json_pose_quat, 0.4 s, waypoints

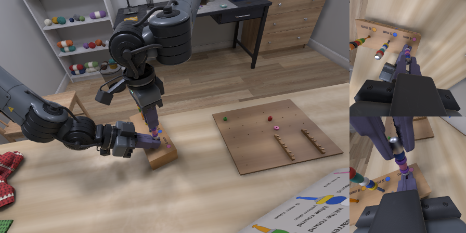R 296 15 72, 7 85 -52, 100 -7 0, 3. L 297 21 168, 1 -1 -100, 98 21 0, 12. Base. Camera 648 17 512, -70 14 -70, 29 95 -10
{"right": {"position": [0.296, 0.015, 0.072], "rotation": [0.331, -0.640, -0.594, -0.358], "gripper": 0.003}, "left": {"position": [0.297, 0.021, 0.168], "rotation": [0.004, 0.627, 0.779, -0.001], "gripper": 0.012}, "base": [0.000, 0.000, 0.000]}

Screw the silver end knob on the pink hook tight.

{"right": {"rotation": [0.332, -0.637, -0.597, -0.357], "gripper": 0.040}, "left": {"rotation": [0.000, 0.627, 0.779, 0.000], "gripper": 0.040}}
